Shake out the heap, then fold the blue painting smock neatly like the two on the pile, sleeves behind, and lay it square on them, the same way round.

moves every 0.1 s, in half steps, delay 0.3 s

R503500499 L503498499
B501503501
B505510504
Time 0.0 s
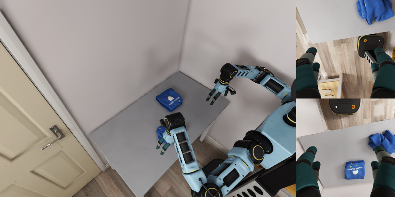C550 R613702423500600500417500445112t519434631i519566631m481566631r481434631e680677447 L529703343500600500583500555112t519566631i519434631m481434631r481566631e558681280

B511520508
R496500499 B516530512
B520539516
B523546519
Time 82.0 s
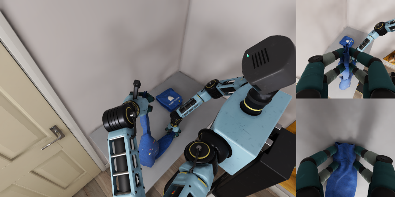C550 R546783401499600501583501444028t519477630i519522630m481521630r481479630e602679418 L497622351526557578595500469000t520509630i519493628m481494628r481510631e503619241

R504502499t500505499i500493498m500490497r500510497
Rt500502500i500498500m500495499r500505499
R502504501t500501501i500500501m500497500r500503500
R502506501t500500502i500502502m500499501r500501501
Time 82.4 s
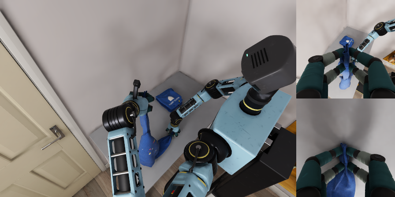C550 R546784401500600501583500444003t519488628i519508626m481510627r481491627e602679418 L497622352526557578595500469000t520509630i519493628m481494628r481510631e503619241

Rt500499501i500503502m500501501r500499501
R504504499t500498501i500503502r500498502
R504504499m500501501
Rt500498501i500503501m500502501r500497502
Rt500497502i500503502m500503502r500495503
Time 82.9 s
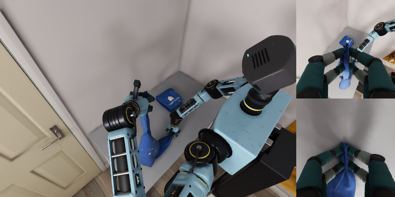C550 R546784401500600501583501444007t519488629i519511629m481511629r481491628e602679418 L497622351526557578595500469000t520509630i519493628m481494628r481510631e503619241

R504502501t500502500i500496499m500496499r500503500
Rt500507497i500488495m500488495r500510496
Rt500510496i500484493m500485493r500513494
Rt500510496i500484493m500483492r500516493
R504502499t500515493i500477487m500475486r500523487
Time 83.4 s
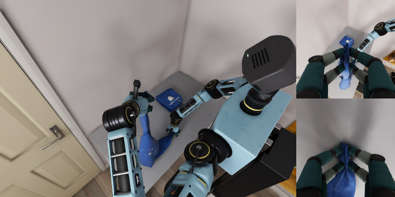C550 R546783401500600501583501444009t519487630i519512630m481512630r481490629e602679418 L497622351526557578595500469000t520509630i519493628m481494628r481510631e503619241

Rt500517492i500475485m500474485r500525486
Rt500517491i500475484m500473484r500526485
R504504499i500474484
Rt500517491r500526484
hold
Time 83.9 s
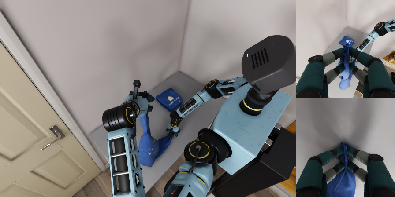C550 R546783401499600501583501444002t519490629i519508629m481510629r481492628e602679418 L497622351526557578595500469000t520509630i519493628m481494628r481510631e503619241

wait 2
R504502499 L503498499
R504498499 L501500498501498498500
R504494501 L495500496501494496500
R506488502500502500500 L491500495502492494500
R505480504 L486502493501490492500
R507474505501504503500 L482502491501486490500
R508468507503504503500 L477504487502482488500
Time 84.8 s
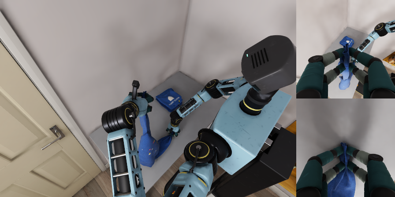C550 R546783401500600501583500444002t519489629i519508629m481510629r481492629e603679419 L496622351525556579596498471000t520509630i519493628m481494628r481510631e504619240

R509460510503506503500 L473506486504480484500
R512452513503506503500 L467506484504476482500
R515444516503506503500 L463508485505474481500
R517436519502508505500 L461508484506472479500
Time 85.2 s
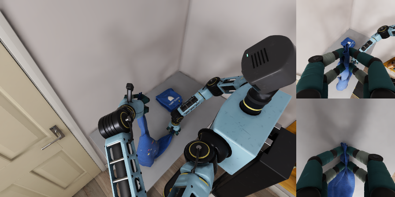C550 R547779402498600502581502442002t519489629i519508629m481510629r481492629e605677422 L492622350522554581597492479000t520509630i519493628m481494628r481510631e507618238

R520428522501508504500 L461510484504470476500
R520420526501508504500 L459510483504468476500
R523412532503508503500 L460510486504468476500
R527404537503508503500 L462510486506470477500
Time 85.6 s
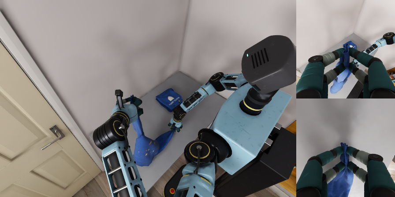C550 R549769405496600504579505439002t519489629i519508629m481510629r481492629e610673428 L485624347516549586598481493000t519509630i519493628m481494629r481510631e512617236

R529398542503508503500 L462510486506470477500
R532392548503508503500m500473484 L464510489504470476500
R532388552503508503500 L465510492504468476500
R533384556503508503500 L467512492504468476500
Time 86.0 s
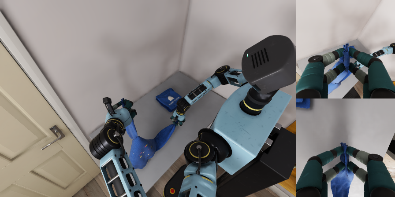C550 R553754410494600505576508435002t519489629i519508629m481509629r481492629e617666435 L478626345507544589594467509000t519509630i519493628m481494629r481510631e516615234

R535382562501508503500 L469512493504468476500
R535380562501508503500 L470512496506468477500
R536380564503508503500 L471512498506468477500
R536382564503508503500e566434507 L471512498506466477500
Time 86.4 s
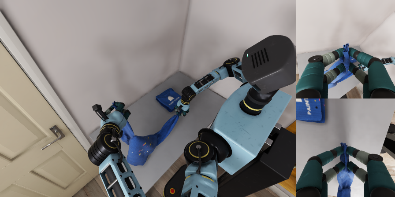C550 R558735419491599508572512432002t519489629i519508629m481509629r481492629e628656441 L471628344497542591585453524000t519509630i519493628m481494629r481510631e519613233

R536384566503508503500 L471512498504466476500
R534388565503508503500 L473514499505466474500
R533394563503508503500 L473514499505468474500
R531400562503508503500 L473514499507466475500
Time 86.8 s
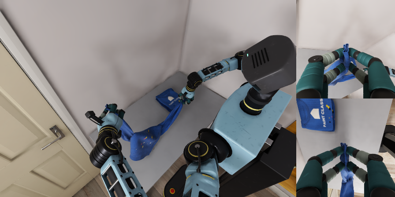C550 R564715430489599510569515429002t519489629i519508629m481509629r481492629e641645444 L465630343486540591572441537000t519509630i519493628m481494629r481510631e521610234

R528406559503508503500 L473514499507466475500
R525410560501508503500 L475516499505466474500
R526414558501506503500 L474516501505468474500
R525418560501506503500 L473516503505468474500
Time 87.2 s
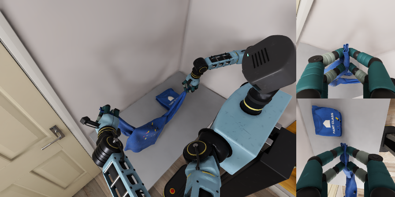C550 R569697441487598512565517426002t518489629i519507629m481509629r481492629e651637442 L459633343474540588554430547000t519509630i519493628m481494629r481510631e521605235

R525420560 L473516503507466475500
R523422561503506503500 L475516504507466475500
R523422561 L476516502507466475500
R521424561503506503500 L475516504505466474500
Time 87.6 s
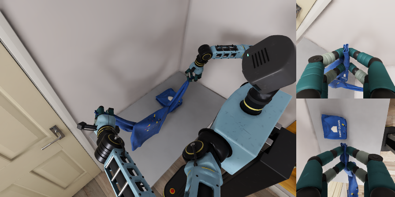C550 R573683451486598513562519424002t518489629i519507629m481509629r481492629e656632440 L454636344464542584532422553000t519509630i519493628m481493629r481510631e521598239

R521428561 L475516504505468474500
R518428564503506503500 L476518506505468474500
R518432564 L476518506507468475500
R516434563503506503500 L478518507507468475500
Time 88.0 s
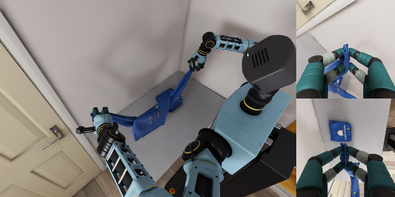C550 R576670461485598515560521422002t518489629i519507629m481509629r481492629e659630439 L449639345455545577509417554000t518509629i519493628m481493629r481510631e520589245

R517438559 L480518508506468477500
R515444554503506503500e485484505 L482516508506470479500
R514452550e485484505 L485514507505474481500
R512460545 L487512506504476482500
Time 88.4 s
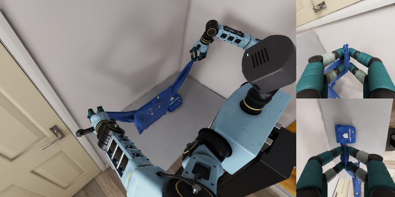C550 R579659472484597516557523421002t518489629i519507629m481509629r481492629e657628440 L445642346449550570487415551000t518509629i519493628m481493629r481510631e518581254

R510466538504504501500 L490512505504480484500e491484537
R507472528 L492508504502484488500e491492526
R505478521 L495506502503488491500e490498516
R503484514 L496504499503492492500
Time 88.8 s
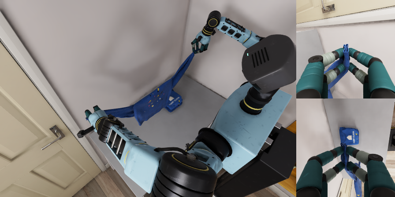C550 R581651481483597517555524420002t518489629i519507629m481509629r481492629e655625441 L442645348444555563469416546000t518509629i519493628m481493629r481510631e517575264

R505488510 L499504497502494494500
hold
hold
hold
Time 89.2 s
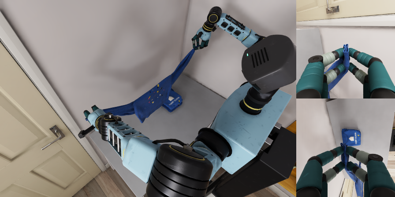C550 R581648485483597518554525420002t518489629i519507629m481509629r481492629e653624442 L440646348443557560462418542000t518509629i519493628m481493629r481510631e515574267

hold
hold
hold
hold
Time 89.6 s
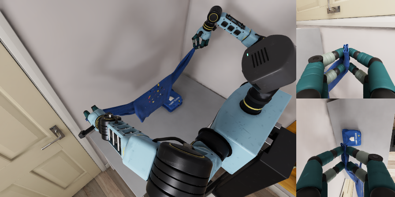C550 R582647486483597518554525420002t518489629i519507629m481509629r481492629e653624442 L440646349443557559460418541000t518509629i519493628m481493629r481510631e515573268

R499498496 L499498496
hold
hold
R501498496
hold
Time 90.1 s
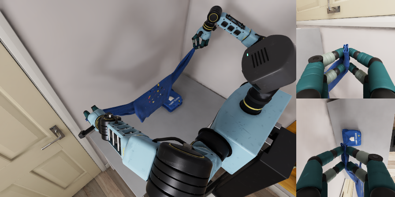C550 R581647486483597518554525420002t518489629i519507629m481509629r481492629e653624442 L440647348443557559460418541000t518509629i519493628m481493629r481510631e515573268

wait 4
Le492508493
Le490512486
Le487518478
Le485522476
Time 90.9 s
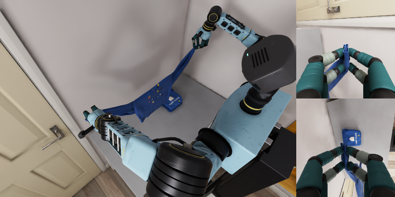C550 R581647486483597518554525420002t518489629i519507629m481509629r481492629e653624442 L440646348443557559461418541000t518509629i519493628m481493629r481510631e515573268

Le480532467
Le474546454
L499500496e466568441
Le457594429
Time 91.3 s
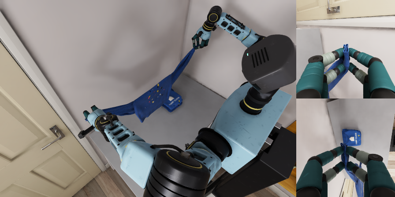C550 R581647486483597518554525420002t518489629i519507629m481509629r481492629e653624442 L440646348443557559461418541000t518509629i519493628m481493629r481510631e514576265

Le452618427
Le452634434
L503500499500500500500e454638450
Le458632468
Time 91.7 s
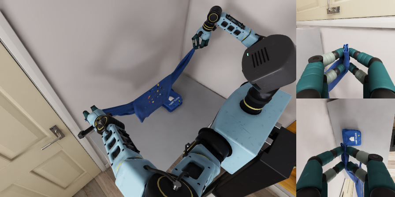C550 R581647486483597518554525420002t518489629i519507629m481509629r481492629e653624442 L440646348443557559460418541000t518509629i519493628m481493629r481510631e509586255

Le466614482
L504498501e473596492
Le479576499
L504498501
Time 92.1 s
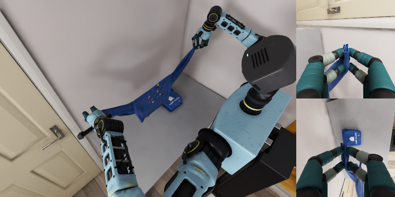C550 R581647485483597518554525420002t518489629i519507629m481509629r481492629e653624442 L440647348443557559460418541000t518509629i519493628m481493629r481510631e502608245

hold
L503498499
hold
hold
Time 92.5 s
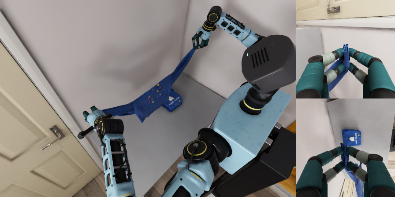C550 R581647486483597518554525420002t518489629i519507629m481509629r481492629e653624442 L440647348443557559460418541000t518509629i519493628m481493629r481510631e499621244

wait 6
B502500500
B511500499
B524500498
B534500498
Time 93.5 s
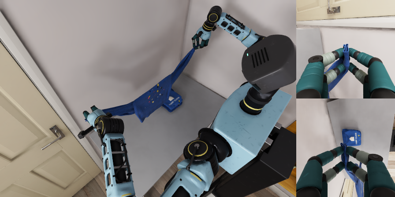C550 R581647486483597518554525420002t518489629i519507629m481509629r481492629e653624442 L440647348443557559460418541000t518509629i519493628m481493629r481510631e499622244

B537500498
B533500498
B522500498
hold
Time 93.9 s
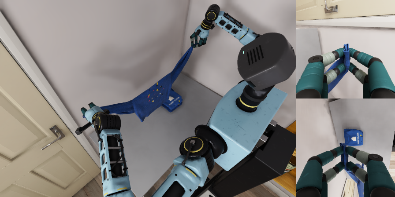C550 R577646490482597519554526420002t518489629i519507629m481509629r481492629e647624448 L435646354443557560461418541000t518509629i519493628m481493629r481510631e492622251

R522488480501502503500
hold
hold
hold
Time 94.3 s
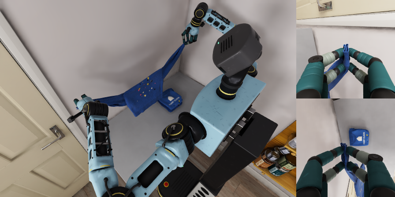C550 R568648501484597518554524419002t518489629i519507629m481509629r481492629e641624454 L425648365444558559460419542000t518509629i519493628m481493629r481510631e486621258

hold
hold
hold
hold
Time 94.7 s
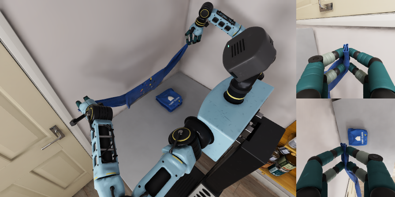C550 R571646498483597519553525419002t518489629i519507629m481509629r481492629e641624454 L429646361443557560461418541000t518509629i519493628m481493629r481510631e485622258

hold
hold
R497500501
hold
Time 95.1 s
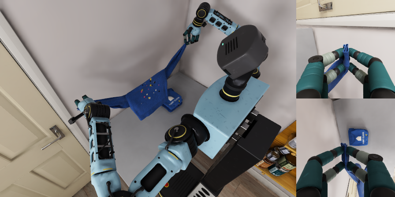C550 R570647499483597518553525419002t518489629i519507629m481509629r481492629e641624454 L427647363444557560461418542000t518509629i519493628m481493629r481510631e485622258

R500500500
hold
L506496494
hold
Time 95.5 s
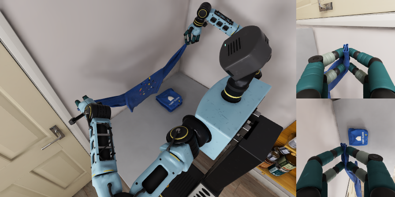C550 R570647499483597518553525419002t518489629i519507629m481509629r481492629e641624454 L427647363444557560461418542000t518509629i519493628m481493629r481510631e485622258

hold
hold
hold
hold
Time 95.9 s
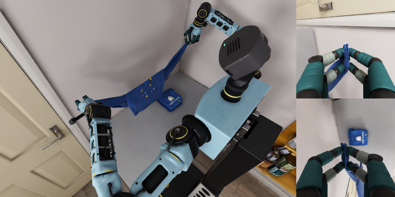C550 R570647499483597518553525419002t518489629i519507629m481509629r481492629e641624454 L428646363444557560461418542000t518509629i519493628m481493629r481510631e485622258

hold
hold
hold
hold
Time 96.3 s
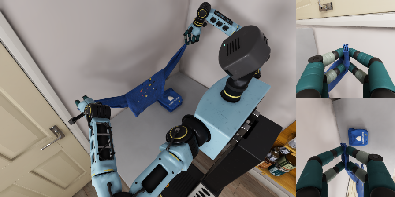C550 R570647499483597518553525419002t518489629i519507629m481509629r481492629e641624454 L427647363444557560461418542000t518509629i519493628m481493629r481510631e485622258

hold
hold
hold
hold
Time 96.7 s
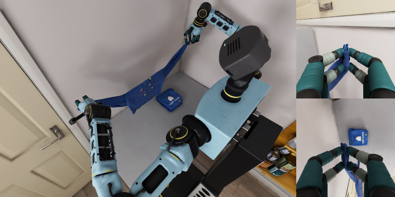C550 R570647499483597518553525419002t518489629i519507629m481509629r481492629e641624454 L428646363444557560461418542000t518509629i519493628m481493629r481510631e485622258

hold
hold
hold
hold
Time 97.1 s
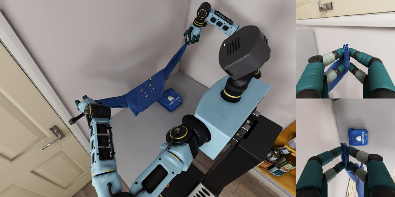C550 R570647499483597518553525419002t518489629i519507629m481509629r481492629e641624454 L427647363444557560461418542000t518509629i519493628m481493629r481510631e485622258

hold
hold
hold
hold
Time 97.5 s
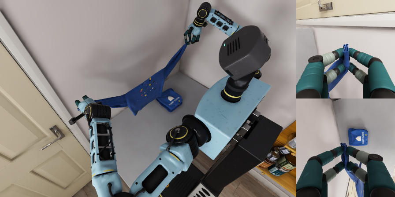C550 R570647499483597518553525419002t518489629i519507629m481509629r481492629e641624454 L428646363444557560461418542000t518509629i519493628m481493629r481510631e485622258

hold
hold
hold
hold
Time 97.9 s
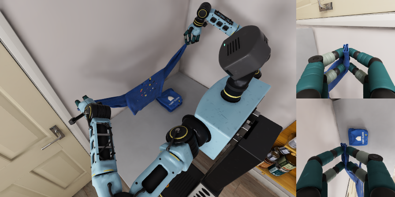C550 R570647499483597518553525419002t518489629i519507629m481509629r481492629e641624454 L428646363444557560461418542000t518509629i519493628m481493629r481510631e485622258

hold
hold
hold
hold
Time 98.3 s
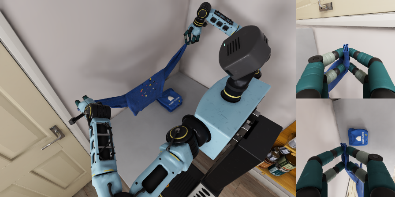C550 R570647499483597518553525419002t518489629i519507629m481509629r481492629e641624454 L428646363444557560461418542000t518509629i519493628m481493629r481510631e485622258

hold
hold
R500500500 L499500502499500497500
R499504502 L494502506498498495500
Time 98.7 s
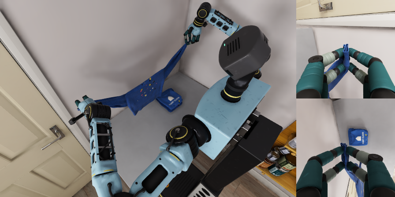C550 R570647499483597518553525419002t518489629i519507629m481509629r481492629e641624454 L428646363444557560461418542000t518509629i519493628m481493629r481510631e485622258

R496508505500502500500 L484508515496496492500
R493512508498504499500 L473512527493494489500
R489518513 L463518538491494484500
R488522517498506499500 L456520546488492481500
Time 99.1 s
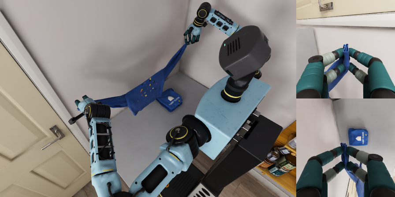C550 R570647499483597518553525419002t518489629i519507629m481509629r481492629e641624454 L427647363444558559460419542000t518509629i519493628m481493629r481510631e484622259

R488524517497506501500 L453524549487492478500
R486524516497506501500 L454524551487490478500
R488524517497506501500 L454524551487490478500
R488524517498506499500 L455522550487490478500
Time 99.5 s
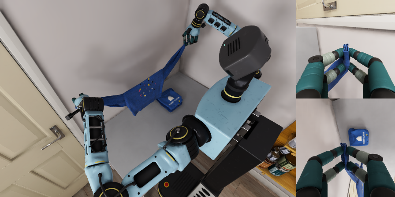C550 R568650501484597518551524418002t518489629i519507629m481509629r481492629e639625455 L421650369448566554452425545000t518509629i519493628m481493629r481510631e475629268

R488524517498506499500 L454524551485490478500
R488524517498506499500 L454524551485490478500
R488524517498506499500 L451524553487490478500
R486524516497506501500 L452524551486490480500
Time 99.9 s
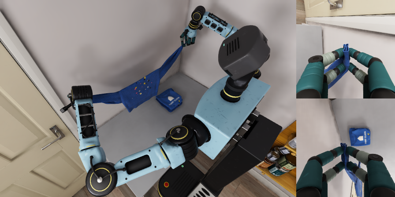C550 R566654504484597516548522415002t518489629i519507629m481509629r481492629e636626456 L413654378455577546440436548000t518509629i519493629m481493629r481510631e467637285

R488522515497506501500 L457520544488492481500
R490518511 L466516537488492485500
R495512507500504500500 L476510525493494489500
R499506504 L484506515496496494500
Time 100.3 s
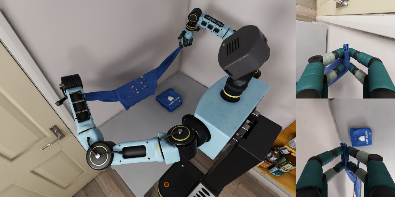C550 R563659508486598515546520413002t518489629i519507629m481509629r481492629e632626457 L405659387464586537429449549000t518509629i519493629m481493629r481509631e463638305

R500502500
hold
L501498496499498502500
hold
